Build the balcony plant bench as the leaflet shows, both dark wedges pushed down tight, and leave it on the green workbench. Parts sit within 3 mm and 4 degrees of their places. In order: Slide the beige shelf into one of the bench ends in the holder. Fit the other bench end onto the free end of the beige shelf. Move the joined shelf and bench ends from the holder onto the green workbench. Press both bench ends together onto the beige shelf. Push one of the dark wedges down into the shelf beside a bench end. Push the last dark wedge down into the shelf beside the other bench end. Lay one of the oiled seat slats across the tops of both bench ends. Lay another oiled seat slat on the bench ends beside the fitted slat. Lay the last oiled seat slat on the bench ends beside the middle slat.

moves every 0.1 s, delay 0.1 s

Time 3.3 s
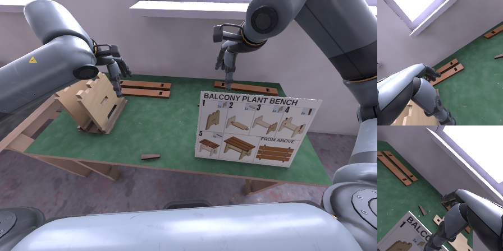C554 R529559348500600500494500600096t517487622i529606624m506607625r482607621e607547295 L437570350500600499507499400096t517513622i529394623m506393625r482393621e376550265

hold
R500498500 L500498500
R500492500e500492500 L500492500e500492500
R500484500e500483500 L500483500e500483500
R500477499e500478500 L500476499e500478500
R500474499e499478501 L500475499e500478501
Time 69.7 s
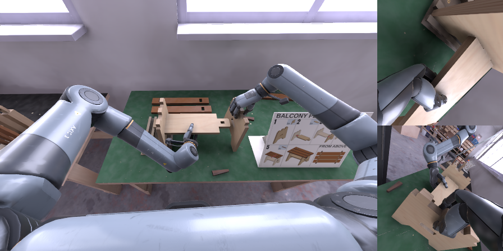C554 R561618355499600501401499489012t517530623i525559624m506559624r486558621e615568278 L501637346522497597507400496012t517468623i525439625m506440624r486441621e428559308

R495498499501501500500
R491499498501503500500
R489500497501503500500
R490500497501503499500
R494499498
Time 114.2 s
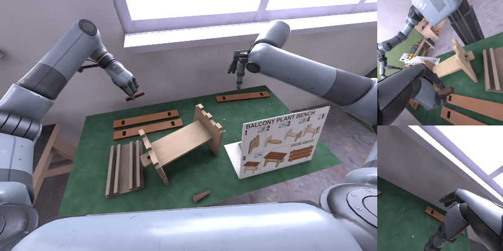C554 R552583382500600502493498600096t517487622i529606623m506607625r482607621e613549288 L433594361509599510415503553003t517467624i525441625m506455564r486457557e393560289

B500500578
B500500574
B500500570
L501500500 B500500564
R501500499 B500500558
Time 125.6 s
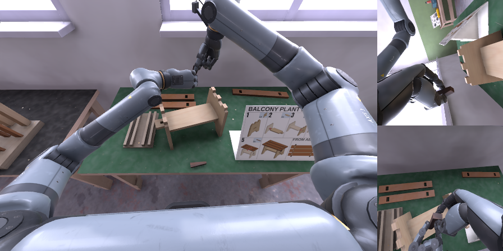C554 R508572380447579468546558567000t515534623i524558624m506544570r487540562e580549314 L501581373532538587405515528003t517467623i525441626m506455564r486457557e403589281

Rm500500497r500500497
hold
Rm500500497r500501497 Lt501494499i499507498m500500501
Lt501498499i500502499m500500501
Rm500500497 Lt500501500i500499500m500500499
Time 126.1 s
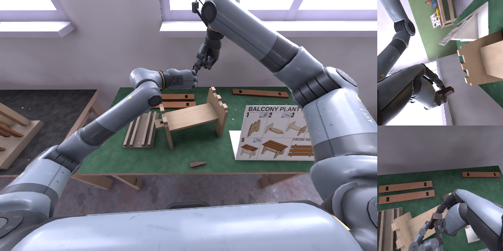C554 R508572381447579468546558567000t515534623i524557624m506544566r487541558e580549314 L501581373532538587405515528003t517467624i525440626m506455564r486457557e403589281

Rm500501498r500501499 Lt500502500i500499500m500500499
Lt500502500i500499500
Lt500503500i500498500
Lt501505500i501494499m500500502r500501501
Rt507522492r500501500 Lt501508500i501492499m500501506r500501505
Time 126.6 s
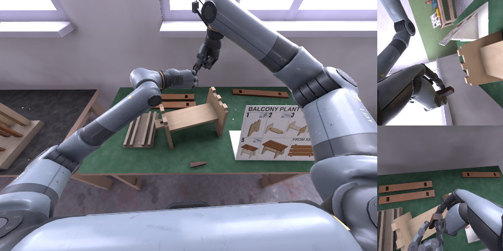C554 R508572381447579468546558567000t514534623i524557624m506545564r487542557e580549314 L501581373532538587405515528009t517471624i525436626m506455564r486457557e402589281

Lt500505500m500500506r500502506
Li500497500m500500506r500502506
Lm500500505r500501504
Lt500501500i500501500m500501505r500500503
Rt508522492i498478490 L499498497r500500502
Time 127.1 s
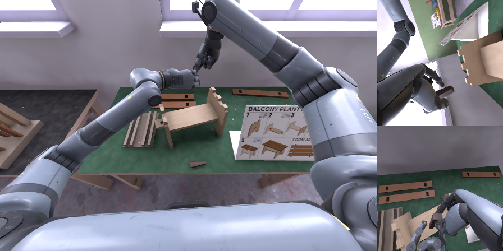C554 R508572381447579468546558567000t514534623i524558624m506545564r486543557e580549314 L501581373532538587405515528017t517476623i526430625m506456573r487460565e402589281

L492493484500499500500
R501499500500499500500 L485488472498497499500
R508498500501496500500 L480490477495493497500
R518498502503493500500 L478495489492488495500
R530507505505489500500 L479500498490486494500
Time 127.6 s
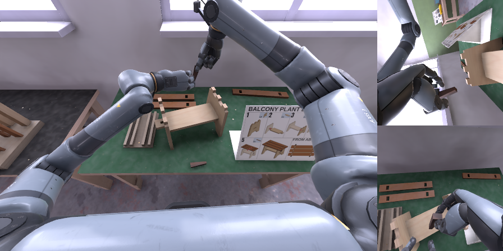C554 R512571381449579466542557570001t515534623i524558625m506545564r486543557e582549313 L493577364525543587404520517017t517477623i526431625m506456575r487460566e399593273

R538516507507486500500 L481502503489485493500
R541521507507485501500 L481502504489485493500
R541520507507485501500 L480501503490485494500
R540519506507485500500 L479501502490486494500
R539520506508485500500 L479501503490486494500
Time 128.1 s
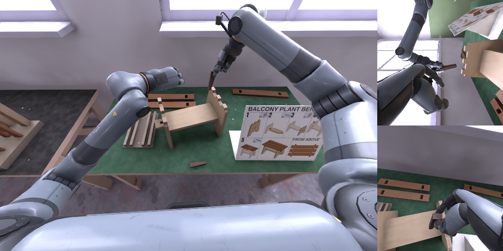C554 R533581385458584464520547586001t515534623i524558625m506545564r486543557e595554305 L481578365508558581407533486017t517477623i526431625m506456575r487460567e403601267

R539523506507485500500t508522492e519505484 L479501504490485494500
R537525505507486500500 L480501504490485494500e513509498
R527528503505489500500 L480501503490486494500
R516532501503492500500 L479501503490486494500
R504533500502496500500 L479502504490485494500
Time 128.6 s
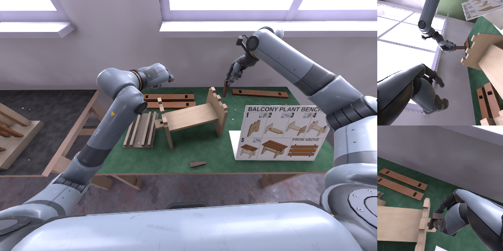C554 R549597387466587465499537593001t516534623i524558625m506545564r486543557e602559299 L470579366496572569419538456017t517477623i526431625m506456575r487460567e408605267

R497533499 L478501505490485494500
R495531499 L479501504490486494500
R496528498 L479501504490485494500
R497516498 L479501504490485494500
R499505499 L479501504490486493500
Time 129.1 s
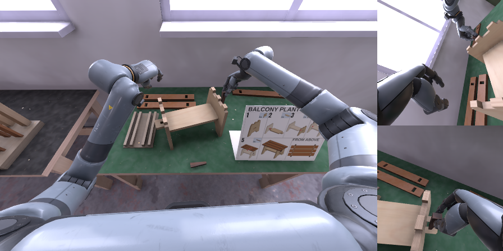C554 R548611386467588465499537593001t516534623i524558625m506545564r486543557e602565297 L458581368488585552439535429017t517477623i526431625m506456575r487460567e411605270

L479501504490486494500
L478501504490485494500
R500499500500499500500 L479502504490486494500
L479501505490486494500
L479501505490486494500
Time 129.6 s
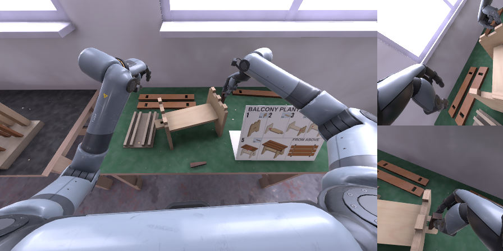C554 R548611387467588465498537593001t516534623i524558625m506545564r486543557e601565297 L446582369488594532465526410017t517477623i526431625m506456575r487460567e414603275

L477501505490485494500
L477502504490486494500
L478502504490486494500
R500500500 L478502504489486494500
L479501504490486494500
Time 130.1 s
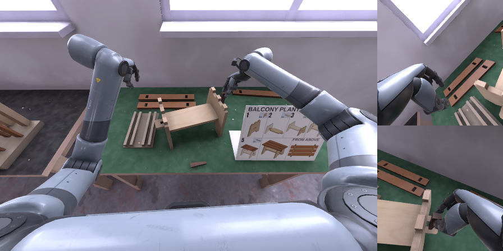C554 R548611387467588465498536593001t516534623i524558625m506545564r486543557e602565297 L434583371494599510493510401017t517477623i526431625m506456575r487460567e415599281

L481501504492488495500
L485501503493490496500
L491500502496494498500
hold
L500500500500500500500
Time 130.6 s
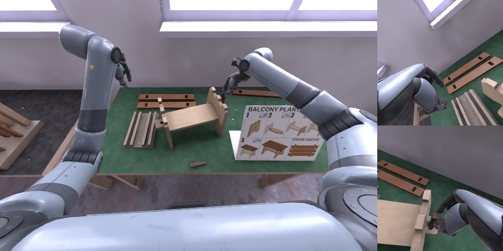C554 R548611387467588465498537593001t516534623i524558625m506545564r486543557e601565297 L428584372500600500508500400017t517477623i526431625m506456575r487460567e416596284

hold
hold
R495504498502502498500
R491508497504504496500
R492509498503503497500
R496507500501502498500
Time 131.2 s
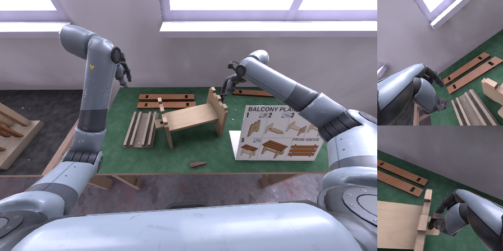C554 R546614386469590469503533594001t516534623i524558625m506545564r486543557e602567296 L428584372500600500508500400017t517477623i526431625m506456575r487460567e416596284

R499505502
R499504503501500500500 L500500500
R499503502502500501500
R500503499503500501500
R501502497506500502500t508522492i498477489
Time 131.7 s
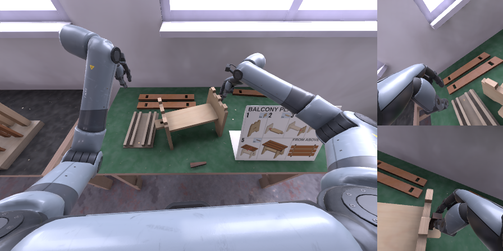C554 R545616387469591472504530595001t516534623i524558625m506545564r486543557e602568296 L428584372500600500508500400017t517477623i526431625m506456575r487460567e416596284

R501502495508500502500
R502502494508500502500
R501503494507500502500
R501503494507500502500
R501504494507500502500
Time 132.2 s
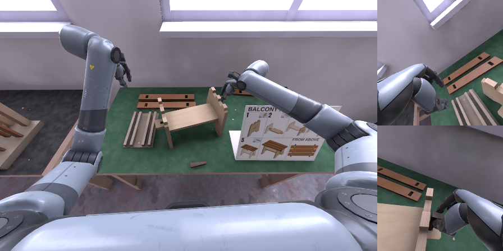C554 R546617385466593485503517599002t519533623i524558625m506545564r486543557e608570289 L428584372500600500508500400017t517477623i526431625m506456575r487460567e416596284

R501505495
hold
Rt504522491
hold
R500504499
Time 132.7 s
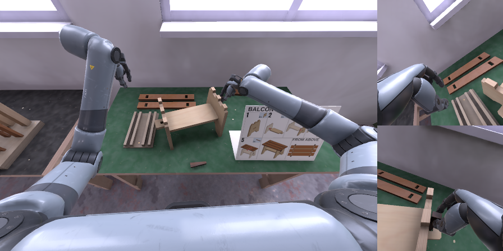C554 R546617384465593489502512599001t519534623i524558625m506545564r486543557e609570287 L428584372500600500508500400017t517477623i526431625m506456575r487460567e416596284

R501497499e501495501
R502491501498500500500e501490504
R504488504493501500500e496491510
R505490505487501500500e490491517
R505493506486500500500e487492519
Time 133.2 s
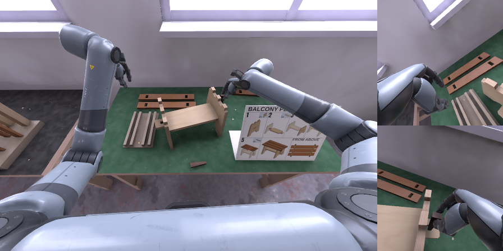C554 R547613385464591480503523597002t518533623i524558625m506545564r486543557e608566290 L428584372500600500508500400017t517477623i526431625m506456575r487460567e416596284

R506494505487500500500
hold
R501498501498500500500t504522492i498478489
hold
hold
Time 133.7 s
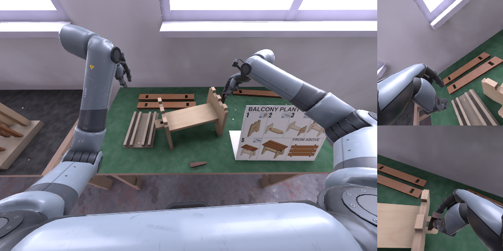C554 R549611386464588469503534594001t518533623i524558625m506545564r486543557e604564295 L428584372500600500508500400017t517477623i526431625m506456575r487460567e416596284

hold
R496505500502495499500
R492508500504491498500
R492508500504491498500
R494506501503494499500
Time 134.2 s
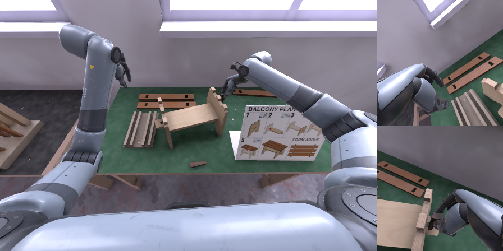C554 R546614386469590470494530595001t517533623i524557624m506545564r486543557e603566295 L428584372500600500508500400017t517477623i526431625m506456575r487460567e416596284

R496505501502497500500
R498504502
R499504502
R500503502
R500503500502500500500
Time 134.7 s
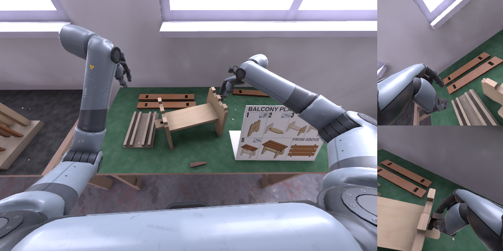C554 R545616387470591470492529595001t517533623i524557624m506545564r486543557e602567296 L428584372500600500508500400017t517477623i526431625m506456575r487460567e416596284

R500502498505500501500
R501502496507500502500
R502502495507500503500
R502502495507500502500
R501502495507500502500
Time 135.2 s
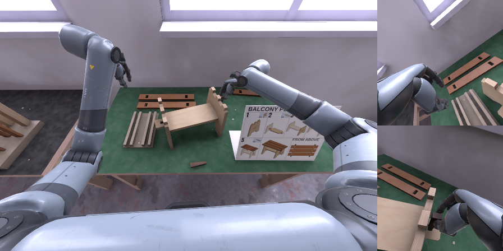C554 R546617386468593481491517598001t517533623i524557624m506545564r486543557e607569291 L428584372500600500508500400017t517477623i526431625m506456575r487460567e416596284

R500502495507500502500
R500502495507500502500
R500501496
hold
hold
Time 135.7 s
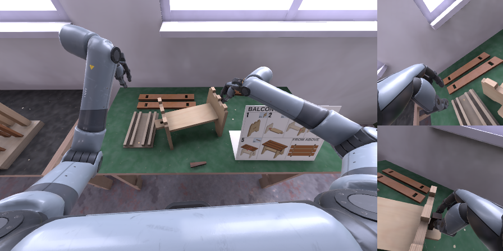C554 R546618384465593489491508599001t517533623i524557624m506545564r486543557e610570286 L428584372500600500508500400017t517477623i526431625m506456575r487460567e416596284

hold
hold
R500504497504500500500
R500509493507500501500
R499514492507500501500
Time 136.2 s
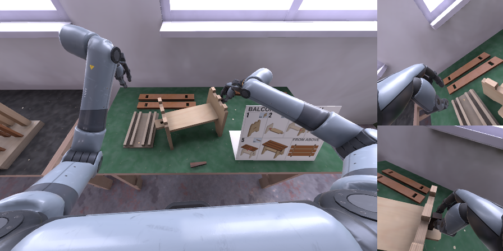C554 R546620383465593493491504599001t517533623i524557624m506545564r486543557e611571283 L428584372500600500508500400017t517477623i526431625m506456575r487460567e416596284

R499515494506500500500
R498515496504500500500
R499511498502500500500t503517494i498484493
R499506499t501506498i499494498
R500503498t500499500i500501500
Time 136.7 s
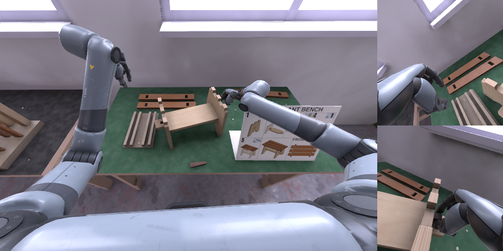C554 R546626381465594499491497600002t517533623i524558625m506545564r486543557e612575280 L428584372500600500508500400017t517477623i526431625m506456575r487460567e416596284

R500502497t500499500i500501500
R500501497
R501499497t501499500
R501499497t500496500i500503500
Rt501493500i501508500m500499505r500498504
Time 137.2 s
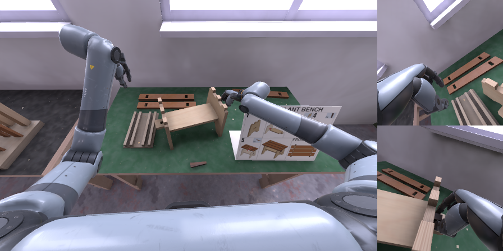C554 R546626380465594499491497600006t517530623i525561625m506545564r486543557e613574279 L428584372500600500508500400017t517477623i526431625m506456575r487460567e416596284

R500499500t500495500m500500506r500499505
R501496503m500500506r500499505
R502491506i500501500m500500506r500499505
R502484504499500501500r500499504
R502481499496501503500m500499503r500499503
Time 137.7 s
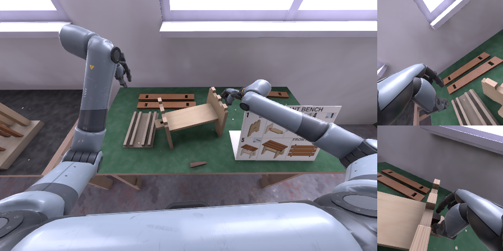C554 R547623381465593499491498600015t517525623i525568625m506544573r487541565e613573279 L428584372500600500508500400017t517477623i526431625m506456575r487460567e416596284

R502486493492502506500
R501494489489503508500m500500501r500500501
R501499489489503507500t500501500
R500501492492503506500
R500504496495501503500
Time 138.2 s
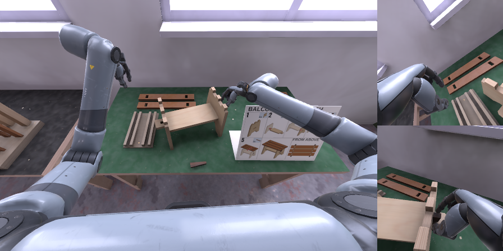C554 R547619376453587486495513599014t517525623i525568625m506544575r487540566e614569279 L428584372500600500508500400017t517477623i526431625m506456575r487460567e416596284

R500506498498500501500e500498501
R500504500
R501500500
R503493501500500501500
R507488503499500503500
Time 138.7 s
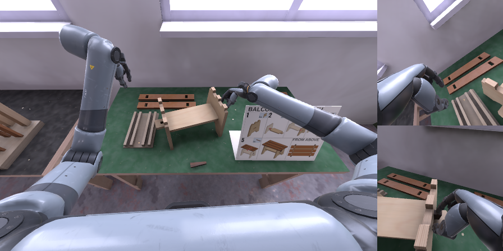C554 R547619376452586485495515599013t517526623i525567625m506544575r487540566e615569279 L428584372500600500508500400017t517477623i526431625m506456575r487460567e416596284

R514492505497500508500
R519499507495500513500
R521503508495500516500
R521504508495500516500
R521504508495500516500
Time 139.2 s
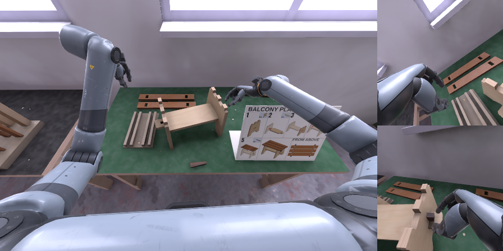C554 R556618380434572478491521597013t517526623i525567625m506544575r487540566e614571279 L428584372500600500508500400017t517477623i526431625m506456575r487460567e416596284

R521503508495500516500
R518503507495501515500
R514503505496501512500
R508502503498500506500
hold
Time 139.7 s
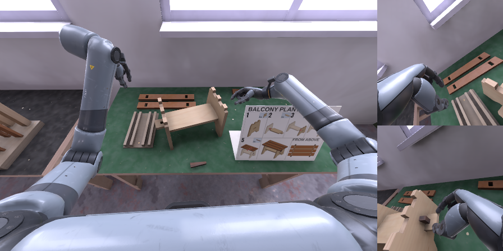C554 R564619382419552474486525596013t517526623i525567625m506544575r487540566e609576282 L428584372500600500508500400017t517477623i526431625m506456575r487460567e415596284

R500499500500500500500
hold
hold
hold
R498483497503495501500t500494500i501506500
R496465495507489502500
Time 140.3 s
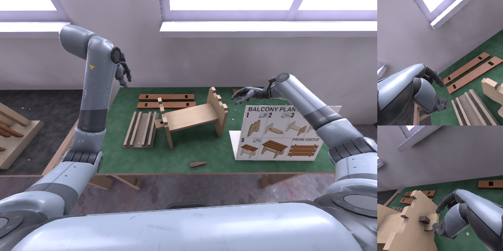C554 R564618382419552473485525596014t517526623i525568625m506544575r487540566e609576282 L428584372500600500508500400017t517477623i526431625m506456575r487460567e416596284

R495456493509486502500
R493456491510485502500i500501500
R492465489510484503500e500491506
R491475488510484503500
R490485486509484503500
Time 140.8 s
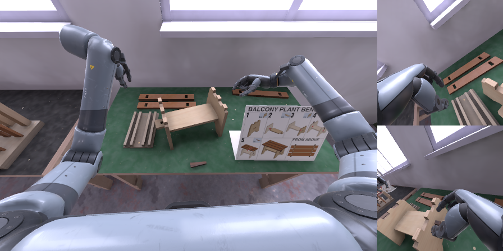C554 R560598377425555462459507591022t517520623i526573625m506544575r487540566e610572285 L428584372500600500508500400017t517477623i526431625m506456575r487460567e416596284

R488490484509484503500
R487495483510484503500
R487498482510484503500
R487499482509484503500
R487500482509484503500
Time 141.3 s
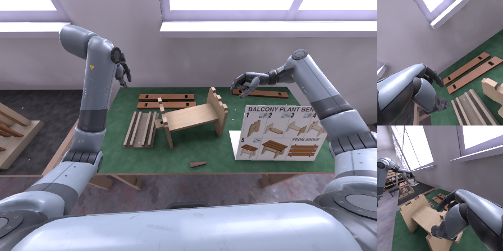C554 R554594368435559452434489574022t517520623i526573625m506544575r487540566e608575286 L428584372500600500508500400017t517477623i526431625m506456575r487460567e416596284

R487500482510484503500
R487499481510484502500
R487499481510484502500
R487499481510484503500
R487500482509485503500
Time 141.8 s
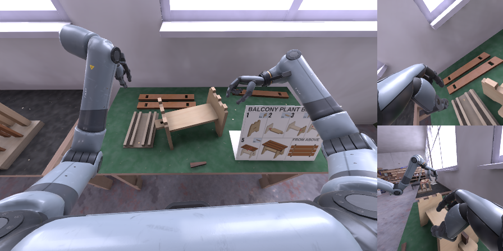C554 R548594358448566446417473548022t517520623i526573625m506544575r487540566e605578287 L428584372500600500508500400017t517477623i526431625m506456575r487460567e416596284

R487500482509484503500
R487499481510484503500e497501503
R486499481510484502500
R487499481510485502500
R487499481510485503500
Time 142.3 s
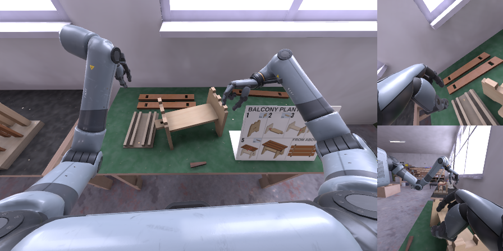C554 R541594347460574446409463516022t517520623i526573625m506544575r487540566e603579288 L428584372500600500508500400017t517477623i526431625m506456575r487460567e416596284

R487499481510484503500
R487499481509484503500
R487499481509484502500
R488499481510484502500
R487499480510484503500
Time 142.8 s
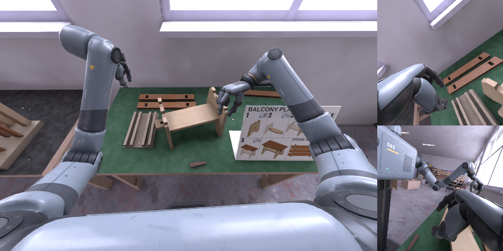C554 R534594337472582450411458481022t517520623i526573625m506544575r487540566e601582289 L428584372500600500508500400017t517477623i526431625m506456575r487460567e416596284

R487500480510485503500e498501502
R487500480510485503500e502494503
R488499481509485503500e502492504
R488501481509484502500e499496504
R488503481510484502500e499495504
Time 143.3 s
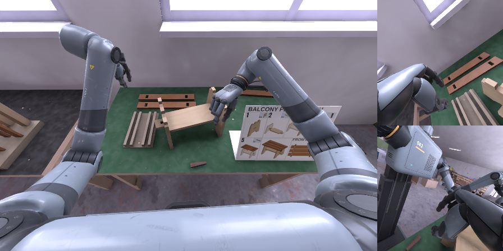C554 R528594327480589460423460449022t517520623i526573625m506544575r487540566e601580290 L428584372500600500508500400017t517477623i526431625m506456575r487460567e416596284

R488505481510484503500e501492504
R489508481510485503500e500495503
R489511482510485503500e501494504
R490515483510484503500e500495504
R491521484509484503500e498499502
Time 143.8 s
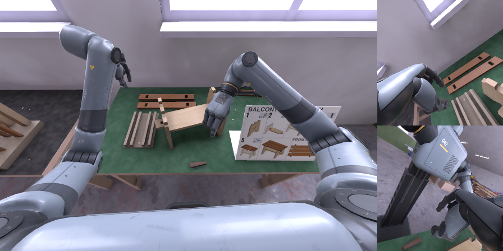C554 R521599317486595473445470422022t517520623i526573625m506544575r487540566e601577292 L428584372500600500508500400017t517477623i526431625m506456575r487460567e416596284

R491528486509485503500e499498502
R492537487510485503500e498503500
R494543489510485502500
R496549491509487502500
R497551494508488502500
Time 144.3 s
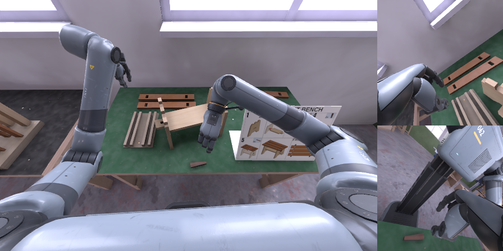C554 R517618311487598486471483406022t517520623i526573625m506544575r487540566e598581292 L428584372500600500508500400017t517477623i526431625m506456575r487460567e416596284

R498552495508489502500
R498551496508489502500
R498542496506491502500
R499532497505493501500
R499517499
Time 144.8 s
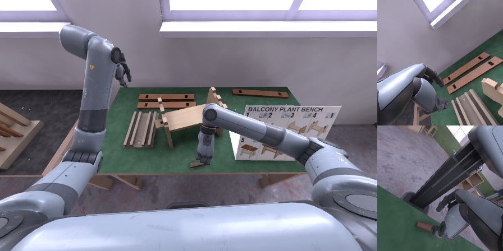C554 R517644309486599496490494401022t517520623i526573625m506544575r487540566e595589288 L428584372500600500508500400017t517477623i526431625m506456575r487460567e416596284

R500505499
hold
hold
hold
R498511500t500502500i500498500
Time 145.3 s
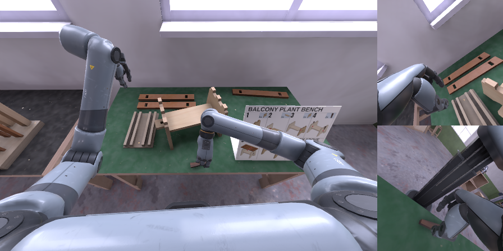C554 R516647309486599498492496400022t517520623i526573625m506544575r487540566e595590288 L428584372500600500508500400017t517477623i526431625m506456575r487460567e416596284

R496523500501500501500t500506499i499494499m500500498r500500499
R496524500t500504500i500496500m500500501r500500501
R497519500i500497500m500500501r500499500
R497516500t500507499i499493498m500500498r500500498
R497514500t500499500i500500501m500500499r500500501
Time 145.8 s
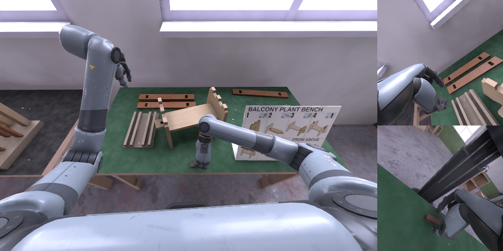C554 R515658309485599498492497400013t517526623i525566624m506544574r487540566e591594287 L428584372500600500508500400017t517477623i526431625m506456575r487460567e416596284

R499508500t500504500i500496500m500500499r500501500
Rt500497501i500503501m500500502r500500501
R500501500i500503500
R500501500t500500501i500499500
Rt500504500i500497500
hold
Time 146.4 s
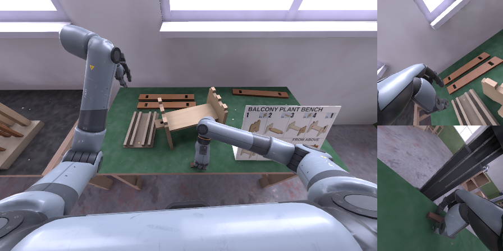C554 R514660309485599499492497400011t517527624i525565625m506544575r487540567e591594287 L428584372500600500508500400017t517477623i526431625m506456575r487460567e416596284

Rt500505500i500496500
Ri500496500
Rt500504500
Rt500504500i500495500
Rt500504500i500495500
